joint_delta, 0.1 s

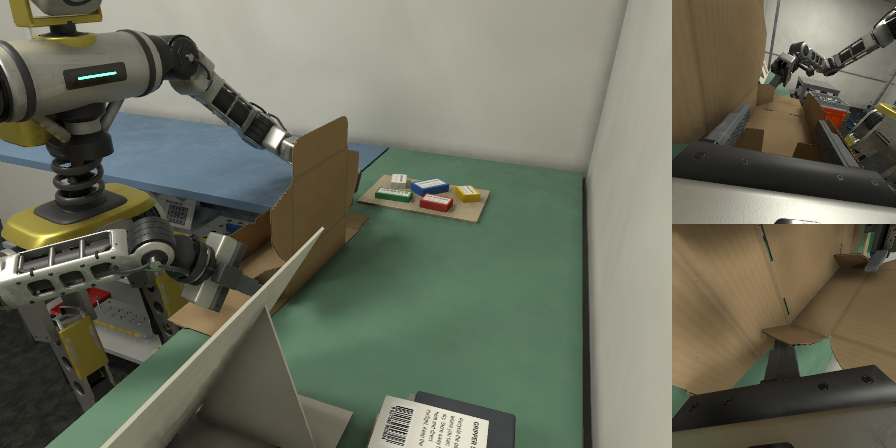R joints 34 32 -53 102 61 -51 54, 458 -7 41, 30 69 -65, -1 69 73, 0. L joints 5 48 -17 82 140 -79 77, 388 222 79, 11 -99 -3, -99 -11 -1, 90. Torso joints 457. Base. Camera 944 -539 511, -48 76 -44, 84 53 0

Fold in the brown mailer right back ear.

R526451436560334394591500 L501496495490494496496501 T499 B500500500
